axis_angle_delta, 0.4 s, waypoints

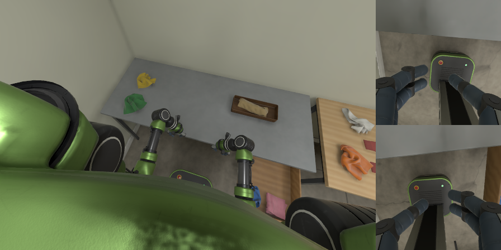R 349 -109 942, 0 0 -100, 1 -100 0, 30, tips 0 -24 146, 12 23 147, -12 23 147. L 365 182 952, 0 0 -100, 1 -100 0, 31, tips 0 24 146, 12 -24 147, -12 -24 147. Base. Head 18 66. Camera 88 18 1804, 39 13 -91, 30 -95 0

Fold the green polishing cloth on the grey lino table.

right position: 0.0 -0.1 0.0; gripper: 3.0; thumb: 0.0 0.0 0.0; index: 0.0 0.0 0.0; middle: 0.0 0.0 0.0
left position: 0.0 -0.1 0.0; gripper: 3.1; thumb: 0.0 0.1 0.0; index: 0.0 -0.1 0.0; middle: 0.0 0.0 0.0
base: 4.8 9.2 0.0
